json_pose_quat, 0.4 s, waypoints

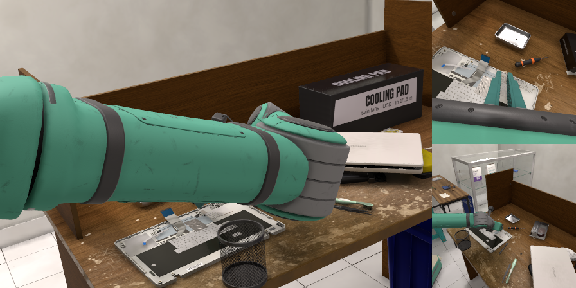R 814 11 794, 28 64 -71, 92 -40 0, 13. Camera -182 -339 1323, 89 28 -36, 26 -96 -9
{"arm": {"position": [0.814, 0.011, 0.794], "rotation": [0.207, -0.773, -0.509, -0.317], "gripper": 0.013}}

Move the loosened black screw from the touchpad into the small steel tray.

{"arm": {"position": [0.806, 0.008, 0.781], "rotation": [0.213, -0.762, -0.529, -0.306]}}
